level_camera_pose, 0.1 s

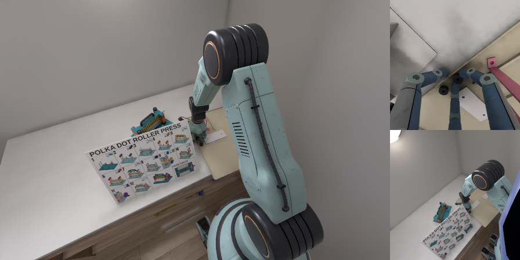R 7 710 457, -3 100 -4, 76 5 65, 27, tips 0 -26 147, 17 9 147, -17 10 148. Base. Head -26 54. Camera 732, 0 81 58, 100 0 0
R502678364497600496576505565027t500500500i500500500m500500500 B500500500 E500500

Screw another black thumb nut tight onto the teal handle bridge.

R502677364497600496576505565012i495499498m506500498
